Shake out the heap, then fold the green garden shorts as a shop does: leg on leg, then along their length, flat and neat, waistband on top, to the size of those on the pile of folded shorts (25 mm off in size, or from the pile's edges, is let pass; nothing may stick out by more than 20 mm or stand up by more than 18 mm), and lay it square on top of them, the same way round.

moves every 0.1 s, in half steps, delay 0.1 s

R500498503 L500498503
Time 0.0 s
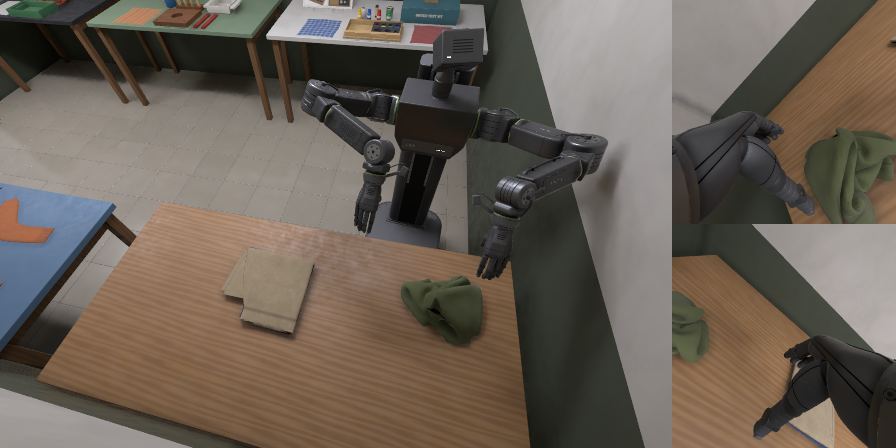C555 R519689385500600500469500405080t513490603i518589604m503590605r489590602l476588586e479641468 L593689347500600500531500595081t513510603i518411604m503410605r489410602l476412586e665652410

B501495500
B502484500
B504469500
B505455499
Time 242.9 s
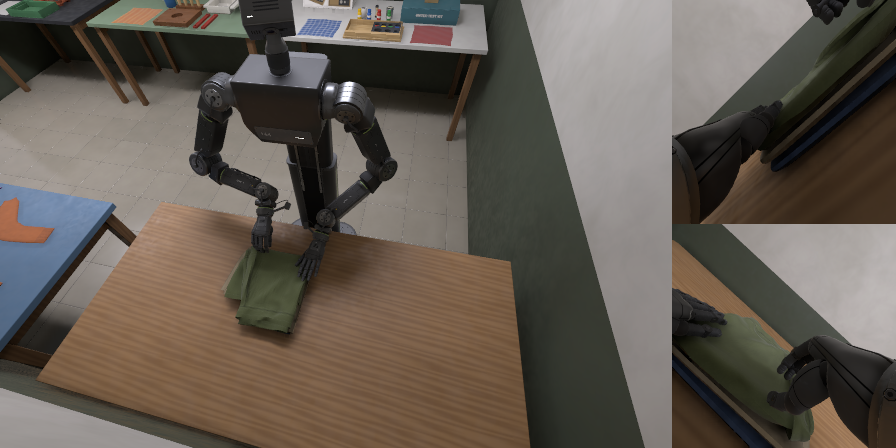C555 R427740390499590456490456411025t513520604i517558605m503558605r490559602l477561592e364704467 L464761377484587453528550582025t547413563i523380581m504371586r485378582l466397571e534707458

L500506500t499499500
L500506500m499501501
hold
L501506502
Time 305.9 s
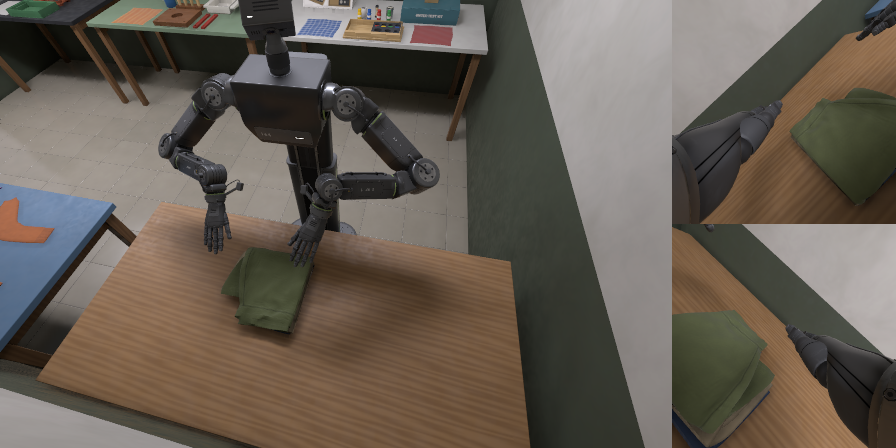C555 R399710387508599488496488401024t547587562i522622580m503627588r485622582l467602573e342686467 L469702370489599499544506590025t547413562i522380581m504371586r485378582l467397572e557674412

R488472511l500501498e481470485
Re493486492
hold
hold
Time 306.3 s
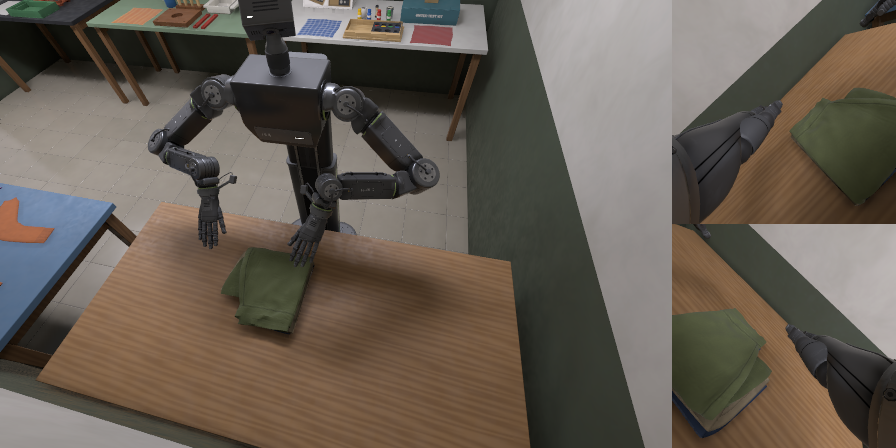C555 R397705389508599493496493400024t547587562i522622580m503627589r485622582l467601574e338679464 L469702370489599499544506590025t547413562i522380581m504371586r485378582l467397572e557674412

hold
R507506499498500501500e502502493
R514514495496502501500e504504489
R526532490489502502500e514516488
R539548487483502502500e526534493
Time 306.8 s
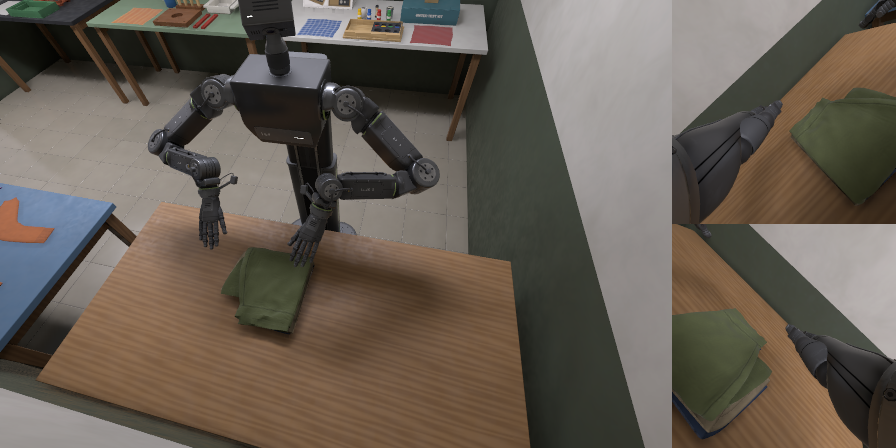C555 R398707388507599492496492400024t547587562i522622580m503627589r485622582l467601574e339680463 L469703370489599499544506590025t547413562i522380581m504371586r485378582l467397572e557674412

R551564482479502503500e543554500
R558576481476502503500e560572511
R559584483476502503500e568576520
R558590484474502504500e569570524
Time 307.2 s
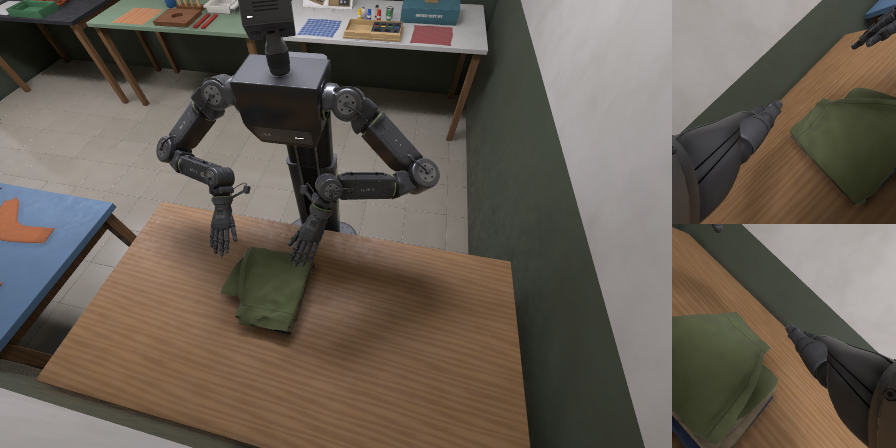C555 R406717384506598480494480402024t547587562i522622580m503627589r485622582l467601574e347691464 L469703370489599499544506590025t547413562i522380581m504371586r485378582l467397572e557674412

R553592485474502504500
R549594486473502502500
R546594489473502502500
R543596489474502504500
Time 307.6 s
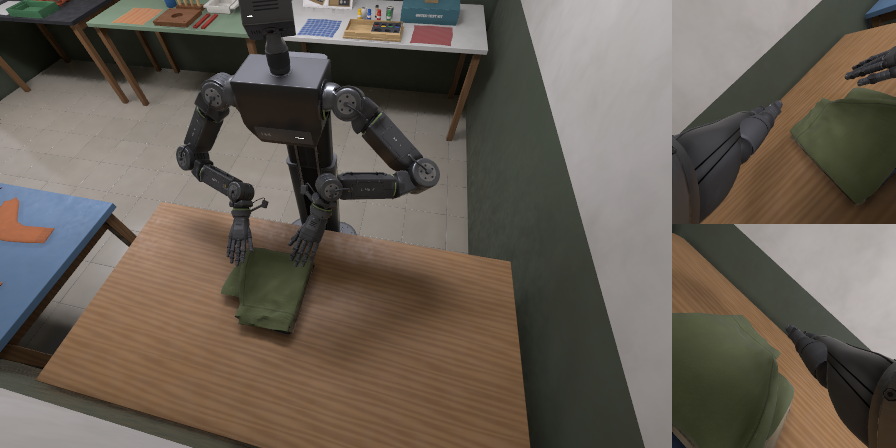C555 R415733381503594466494466406024t547587562i522622580m503627589r485622582l467601574e358700468 L470703370489599499544506590025t547413562i522380581m504371586r485378582l467397572e557674412

R540598489479502503500e568542515
R536600490481502503500e568536507
R526594493484502500500e558528505
R514584498489502499500e548522503
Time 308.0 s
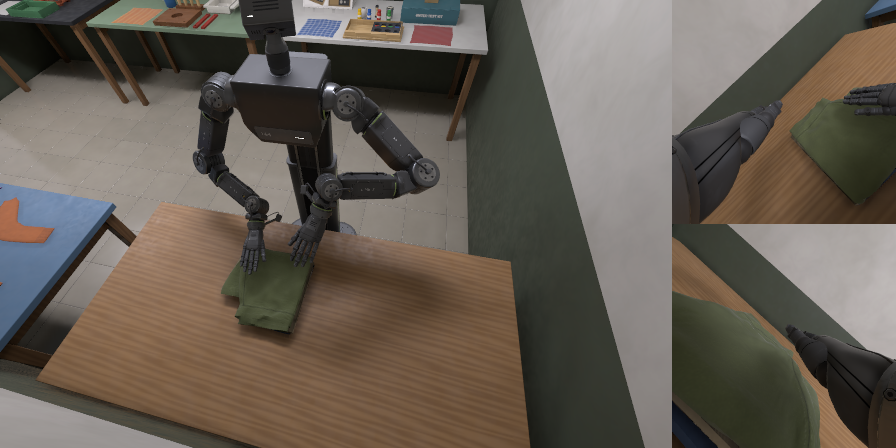C555 R422749378501589454493454411024t547587562i522622580m503627589r485622582l467601574e370707470 L470703370489599499544506590025t547413562i522380581m504371586r485378582l467397572e557674412

R504564502
R495544504
R495522504
hold
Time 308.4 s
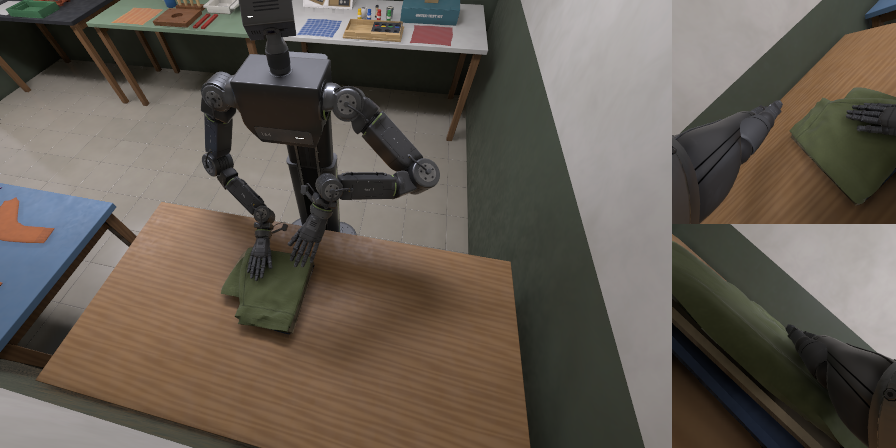C555 R423760378501587451492451413024t547587562i522622580m503627589r485622582l467601574e374709471 L470703370489599499544506590025t547413562i522380581m504371586r485378582l467397572e557674412

hold
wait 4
R497498500
hold
hold
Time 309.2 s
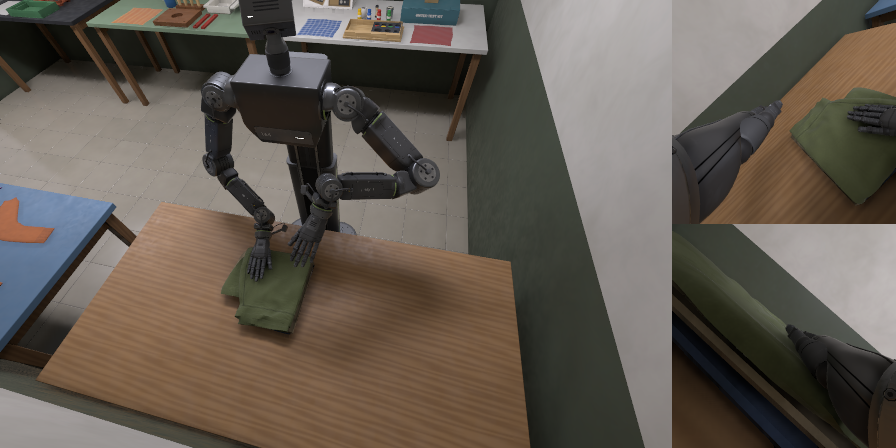C555 R423760378501587451492451413024t547587562i522622580m503627589r485622582l467601574e374709471 L470703370489599499544506590025t547413562i522380581m504371586r485378582l467397572e557674412

hold
R497500503
R495500504
R491502505
R488504508498500501500
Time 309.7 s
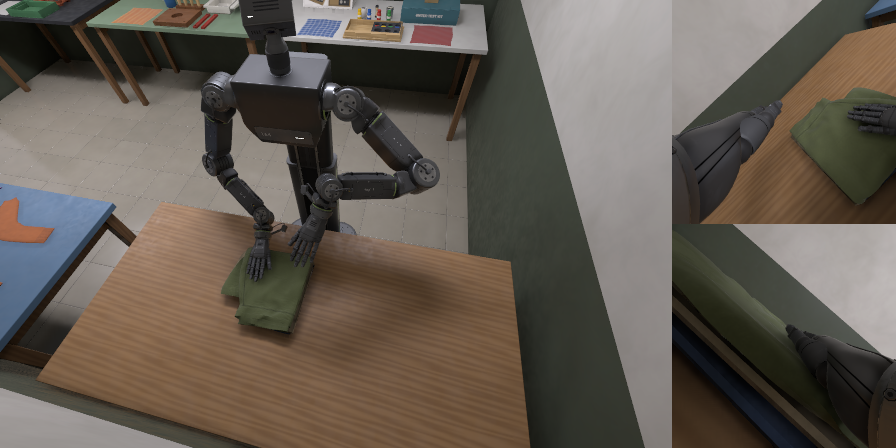C555 R422761378501587451492451413024t547587562i522622580m503627589r485622582l467601574e373708471 L470703370489599499544506590025t547413562i522380581m504371586r485378582l467397572e557674412

R485504508
R481504509
R480502507
R477502507
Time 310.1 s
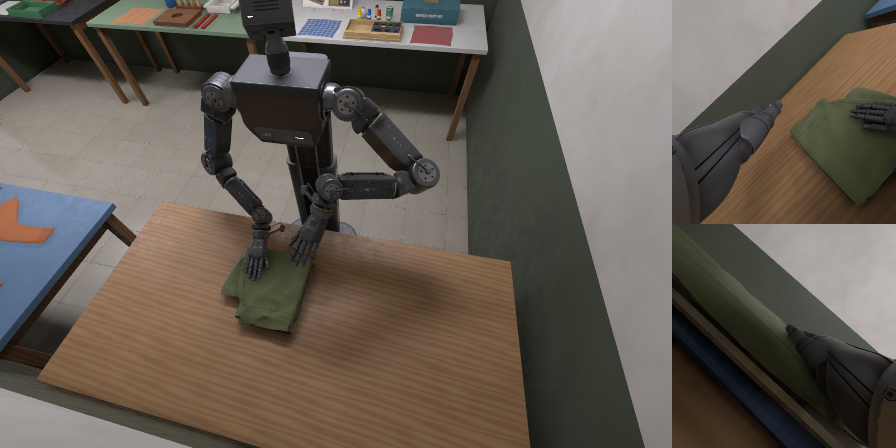C555 R419761379501587450493451413024t547587562i522622580m503627589r485622582l467601574e372708472 L470703370489599499544506590025t547413562i522380581m504371586r485378582l467397572e557674412

R477500507
R477500507
R477500507
R477500507
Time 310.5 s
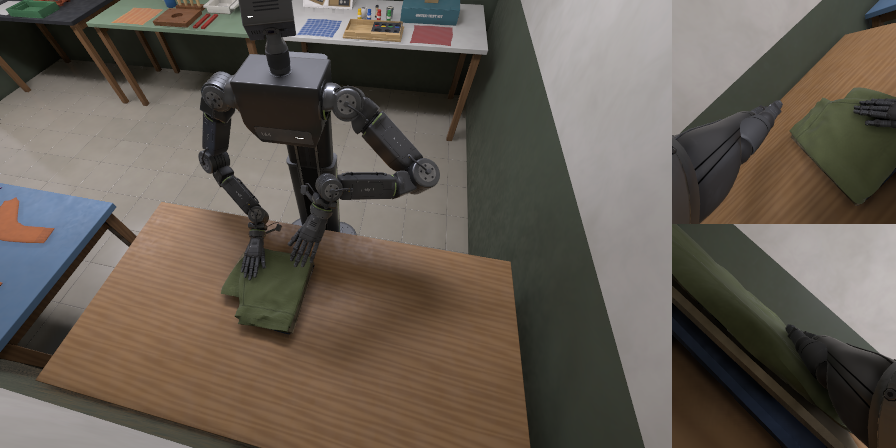C555 R416762380501587450493451413024t547587562i522622580m503627589r485622582l467601574e370707473 L470703370489599499544506590025t547413562i522380581m504371586r485378582l467397572e557674412

R477500507
R478500506
R478502506
R478502506
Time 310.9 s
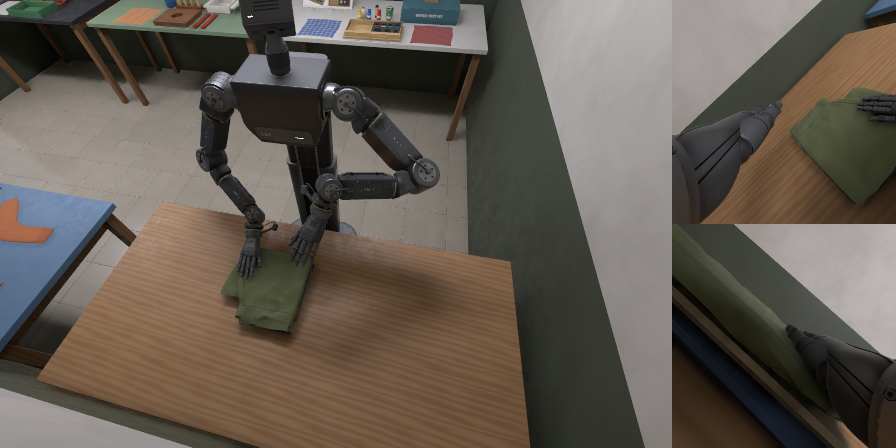C555 R411762381501587450493451413024t547587562i522622580m503627589r485622582l467601574e367706475 L470703370489599499544506590025t547413562i522380581m504371586r485378582l467397572e557674412

R480502507
R481502506
R486502505
R490502504m500503496
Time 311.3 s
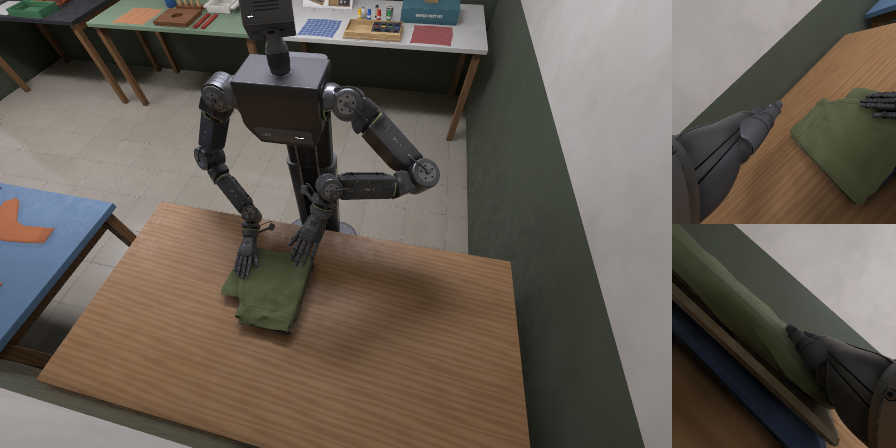C555 R409762381501587450493451413024t547587562i522622580m504627589r485622582l467601574e365705476 L470703370489599499544506590025t547413562i522380581m504371586r485378582l467397572e557674412

Rm500504495
Rm500504494
hold
Rm500502498
hold
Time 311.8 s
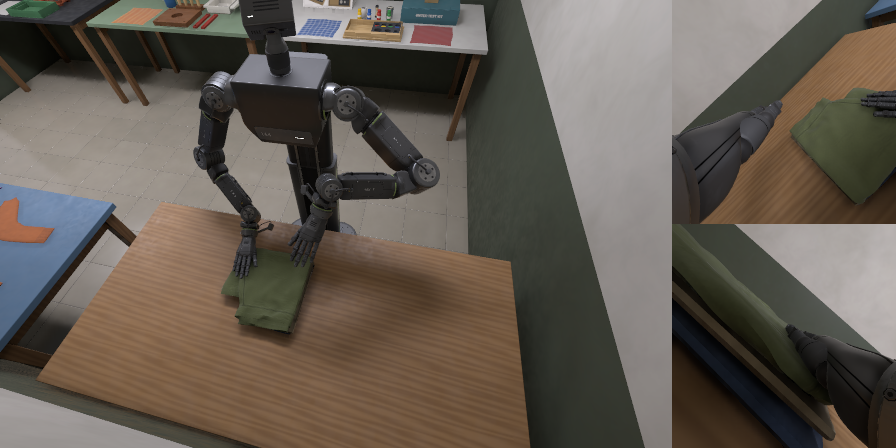C555 R408762381500587450493451413025t547587562i522622580m504629586r485622582l467601574e365705476 L470703370489599499544506590025t547413562i522380581m504371586r485378582l467397572e557674412

hold
hold
hold
R498502501
R498508501
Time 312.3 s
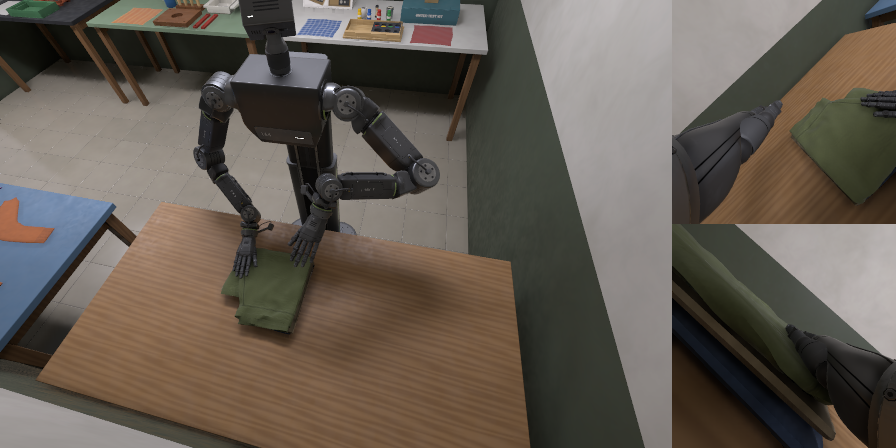C555 R408762381500587450493451413026t547587562i522622580m504630584r485622582l467601574e365705476 L470703370489599499544506590025t547413562i522380581m504371586r485378582l467397572e557674412

R498514501
R498516501
R501518502
R501518502t500499501
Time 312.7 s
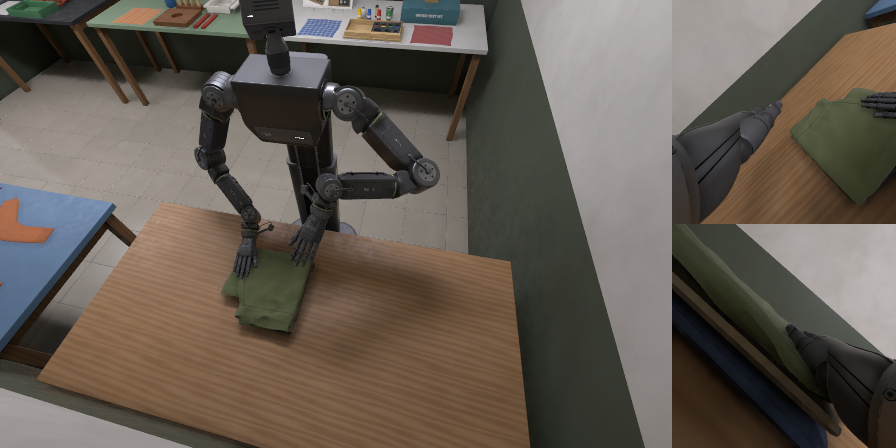C555 R408764381501587450492451413026t547588562i522622580m504630584r485622582l467601574e365705476 L470702371489599499544506590025t547413562i522380581m504371586r485378582l467397572e557674412

R498518501
R498518501
hold
R501518502t502498502m500499501
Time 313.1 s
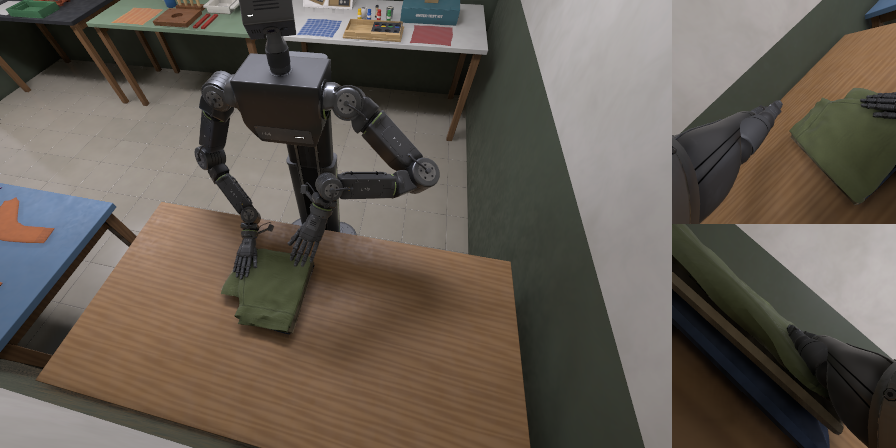C555 R408764381502587451492451413026t545588562i522622579m504631584r485622582l467602574e366705476 L470703371489599499544506590025t547413562i522380581m504371586r485378582l467397572e557674412

R501520502t503498502
Ri500499501m500498502
Rm500497503l499502497
R498518501i500498501m499497503
Rt502498502i500497502m500497502
R498520501m500497502l500502498
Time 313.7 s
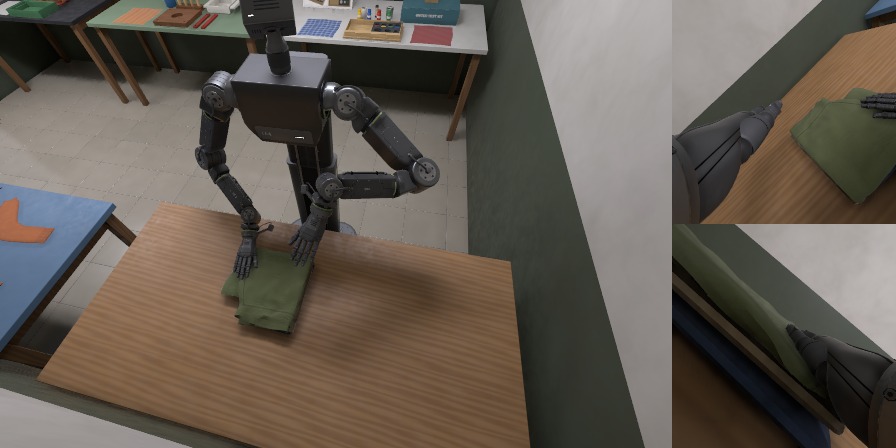C555 R408764381502587451492451413025t546588562i522621580m503629585r485622582l467602573e366705476 L470702371489599499544506590025t547413562i522380581m504371586r485378582l467397572e557674412

hold
Ri500497503
Rm500498503l499501498
Ri500497503
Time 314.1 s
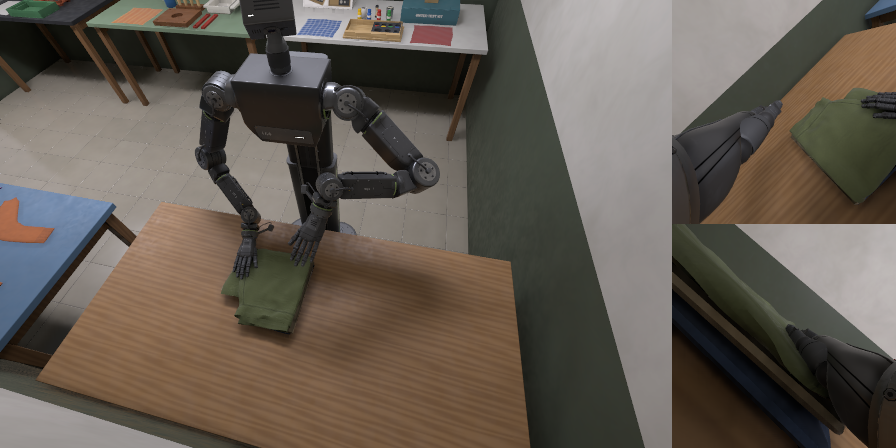C555 R408764381502587451492451413024t546587562i522620581m504628585r485622582l467604571e366705476 L470702371489599499544506590025t547413562i522380581m504371586r485378582l467397572e557674412

Ri500497503
Ri500497504m500498503l500501499
hold
Ri500498503
Ri500499501l500501498
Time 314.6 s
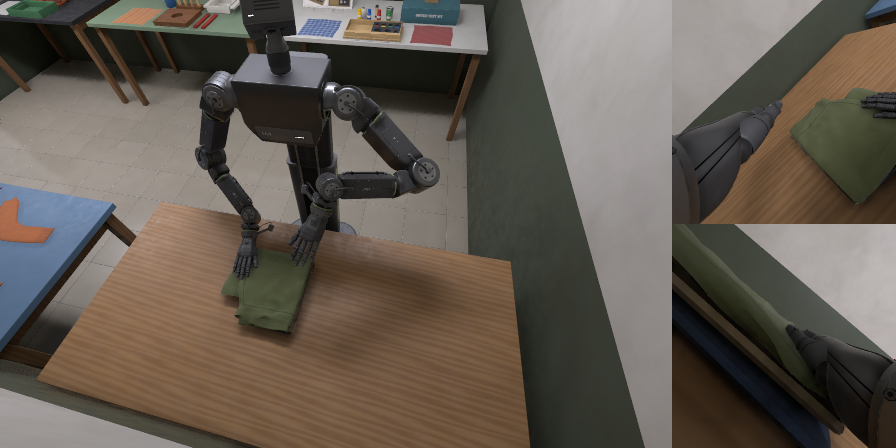C555 R408764381502587451492451413024t546587562i522619582m504629586r485622582l466603572e366705476 L470702371489599499544506590025t547413562i522380581m504371586r485378582l467397572e557674412

R499500498500500500500i500500501
R498500501500500503500
R498496501l500501499
R497474503498500507500t502499501i501500500l500501499
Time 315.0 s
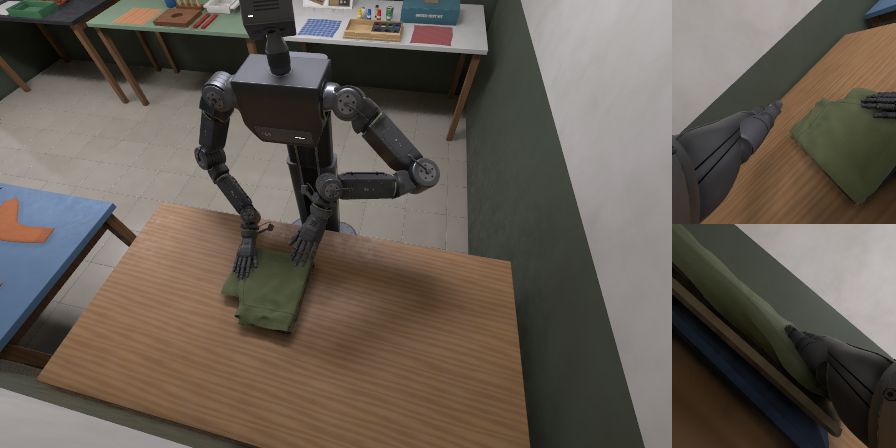C555 R408764381502587451492451413025t547587563i522620582m504628587r485622582l467603572e365705476 L470703370489599499544506590025t547413562i522380581m504371586r485378582l467397572e557674412

R495446504i501501499m500499501
R493418504i500501498m500500499l500501498
R491400505503498500500t499501499m500502498e449468499
R490392506513498499500t498502499i500501498e440460486
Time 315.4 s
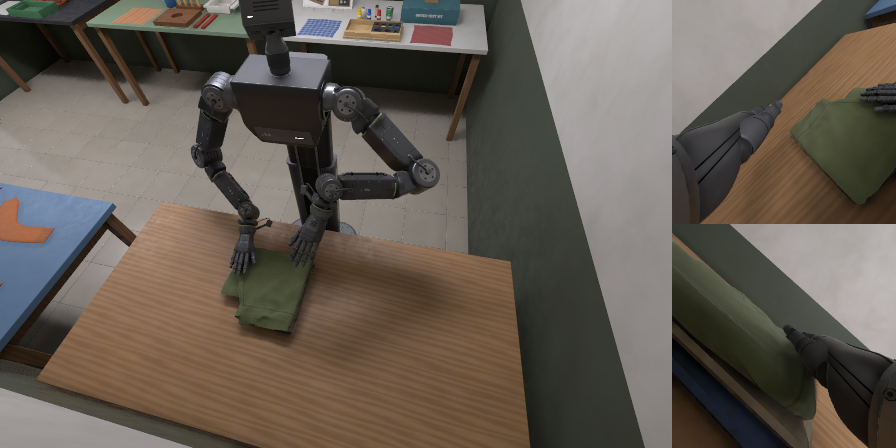C555 R407752382500587451493451413025t549586564i523620583m504628587r485622582l467603572e360702477 L470702370489599499544506590025t547413562i522380581m504371586r485378582l467397572e557674412

R487390506521498497500i500501499l500501499e434452473
R485390508527496498500i500502498l500501499e436448466
R484390512529496496500e437444462
R481390514530494495500i500502498l499501498
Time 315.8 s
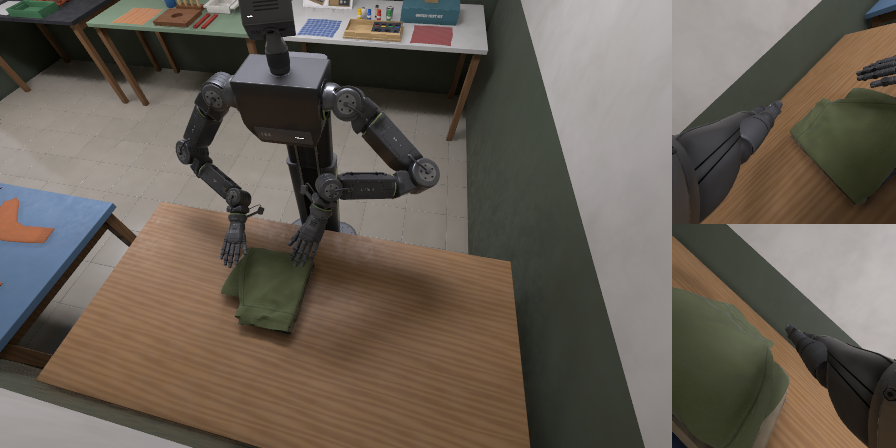C555 R404734383502593463493463407025t547587563i523621581m504629586r485622582l467604571e349694472 L469703370489599499544506590025t547413562i522380581m504371586r485378582l467397572e557674412

R478392517530496495500
R475392517530496495500
R473394518530496495500l500501499
R473402518529496496500l500501499
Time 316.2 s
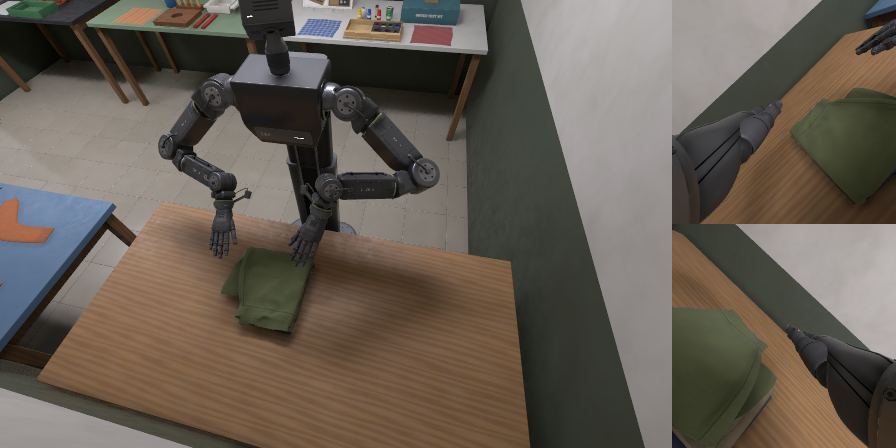C555 R400716386505598480495480402025t547587563i523621581m504629586r485622582l466603572e340683466 L469703370489599499544506590025t547413562i522380581m504371586r485378582l467397572e557674412

R475414517526496496500
R481436511519498497500l500501499e473452476
R487456509513498497500e479460482
Re487474488
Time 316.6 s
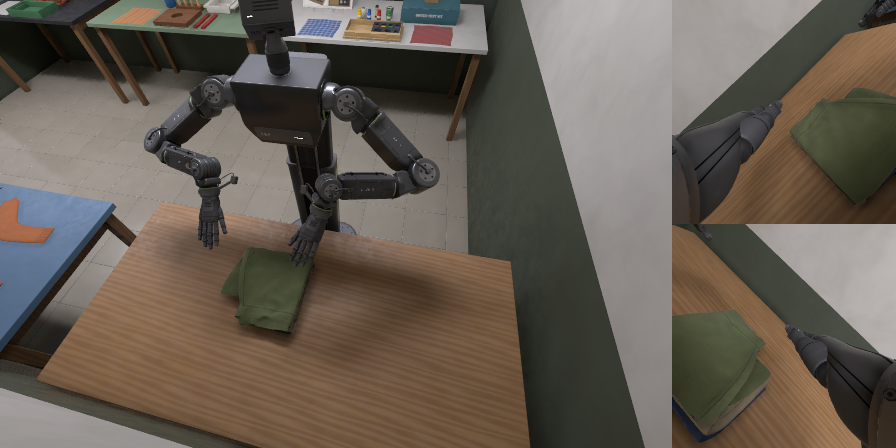C555 R397704389508599493497493400025t547587563i523621581m504629586r485622582l466604571e335675462 L469703370489599499544506590025t547413562i522380581m504371586r485378582l467397572e557674412

hold
R498496501
hold
hold
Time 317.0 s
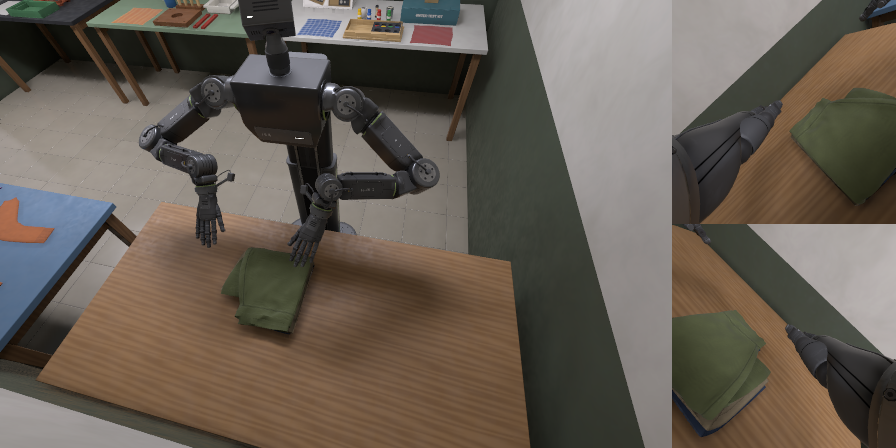C555 R397702389508599494497494400025t547587563i523621581m504629586r485622582l466604571e335673461 L469703370489599499544506590025t547413562i522380581m504371586r485378582l467397572e557674412

hold
B495500500
B483500500
R502498506 B467500500
B453501501
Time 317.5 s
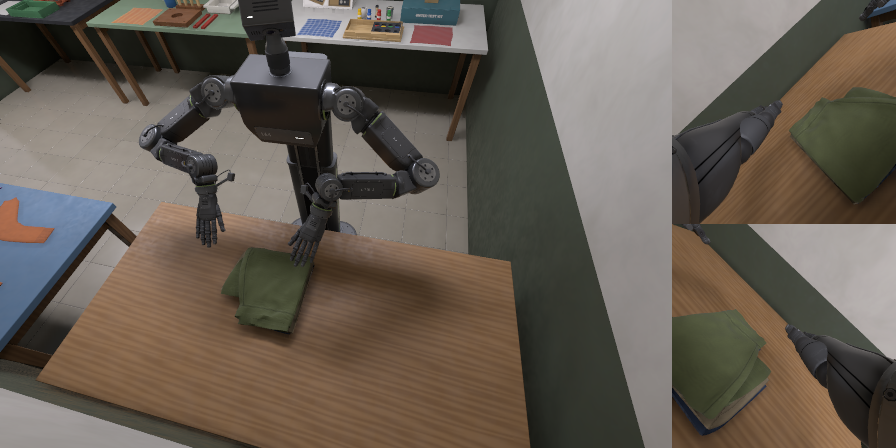C555 R397703390508599494497495400025t547587563i523621581m504629586r485622582l466604571e335673464 L470703372489599500544505590025t547413562i522380581m504371586r485378582l467397572e558674415

B446501501
B446501501
B454500501
B467500501
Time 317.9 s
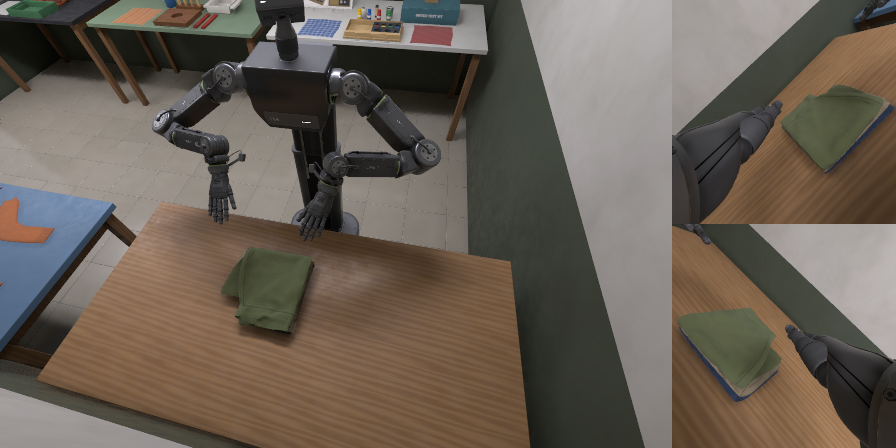C555 R402702413508599493497494400025t547587563i523621581m504629586r485622582l466604571e340673484 L475702395489599499544506590025t547413562i522380581m504371586r485378582l467397572e563674435

B484500500
hold
hold
hold
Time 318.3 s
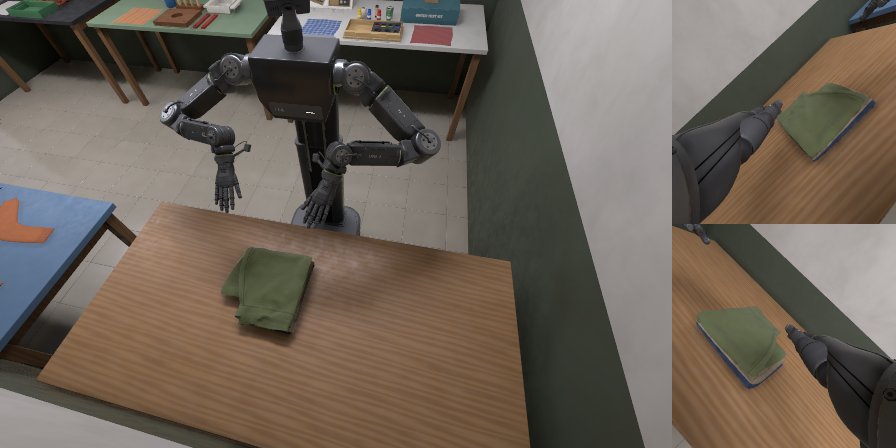C555 R404702421508599494497494400025t547587563i523621581m504629586r485622582l466604571e342673493 L477702403489599499544506590025t547413562i522380581m504371586r485378582l467397572e564674444

hold
hold
hold
hold
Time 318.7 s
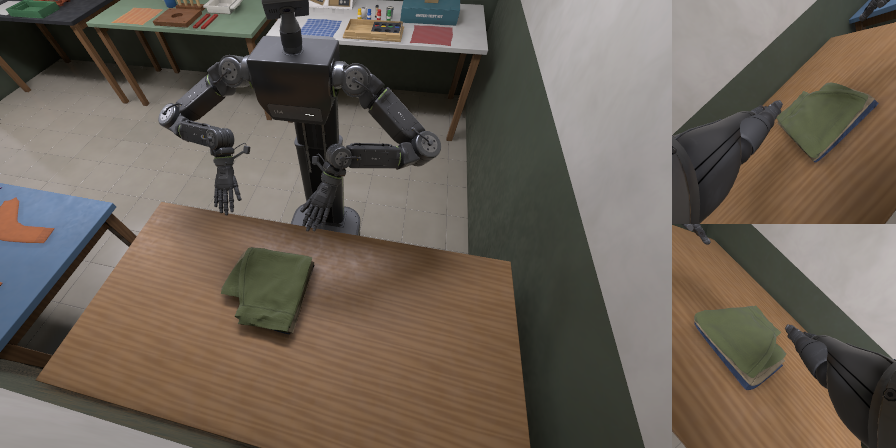C555 R404702420508599494497494400025t547587563i523621581m504629586r485622582l466604571e341673493 L477702402489599499544506590025t547413562i522380581m504371586r485378582l467397572e564674444

hold
hold
hold
hold
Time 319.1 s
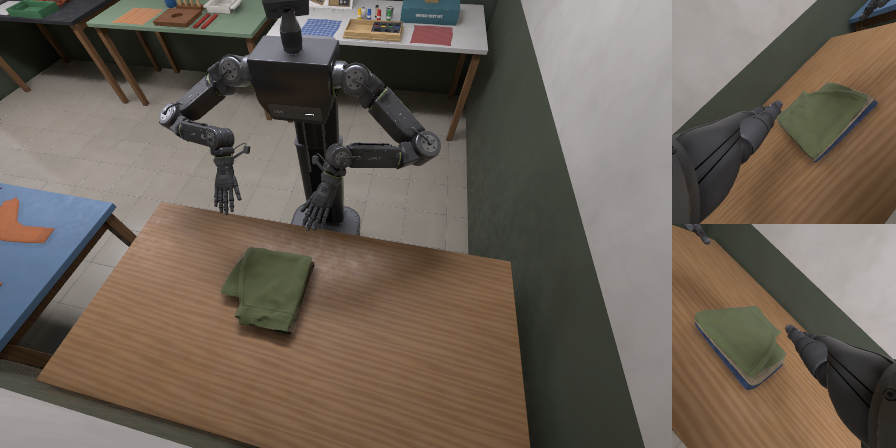C555 R404703420508599494497494400025t547587563i523621581m504629586r485622582l466604571e342673492 L477703402489599499544505590025t547413562i522380581m504371586r485378582l467397572e564674444

hold
hold
hold
hold
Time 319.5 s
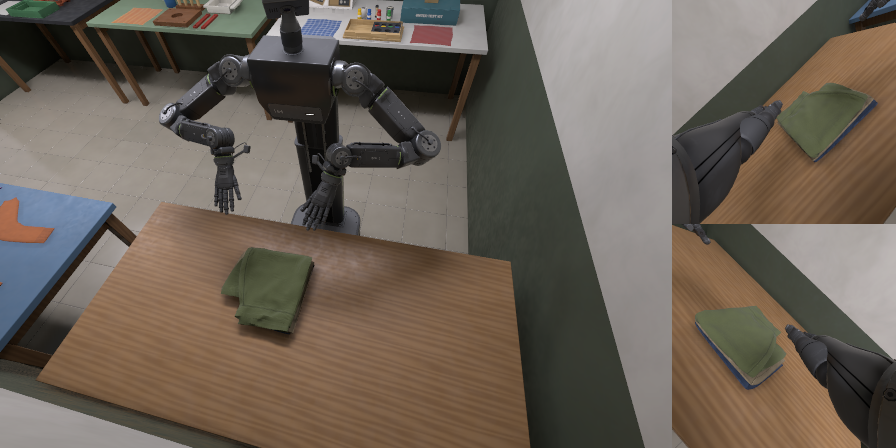C555 R404702420508599494497494400025t547587563i523621581m504629586r485622582l466604571e342673492 L477703402489599499544506590025t547413562i522380581m504371586r485378582l467397572e564674444

hold
hold
hold
hold
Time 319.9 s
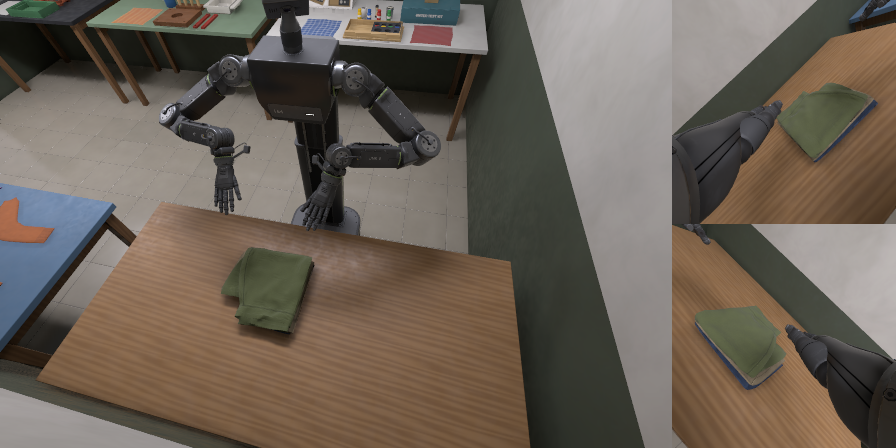C555 R404702420508599494497494400025t547587563i523621581m504629586r485622582l466604571e342673492 L477703402489599499544506590025t547413562i522380581m504371586r485378582l467397572e564674444

hold
hold
hold
hold
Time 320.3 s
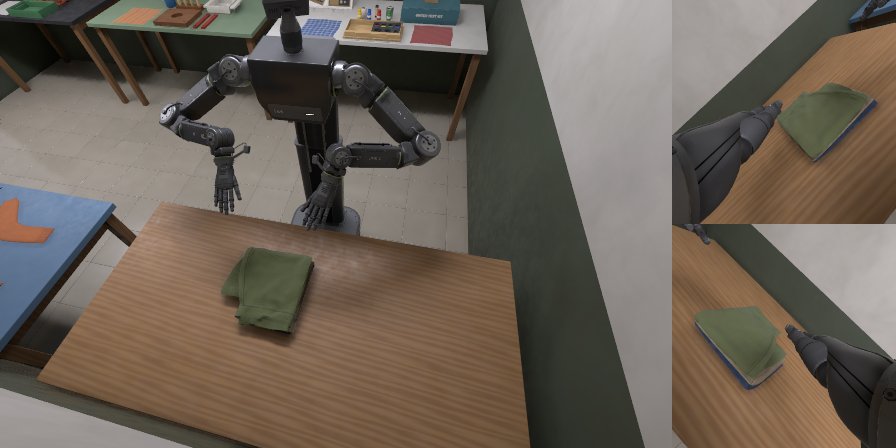C555 R404702420508599494497494400025t547587563i523621581m504629586r485622582l466604571e342673492 L477703402489599499544506590025t547413562i522380581m504371586r485378582l467397572e564674444

done
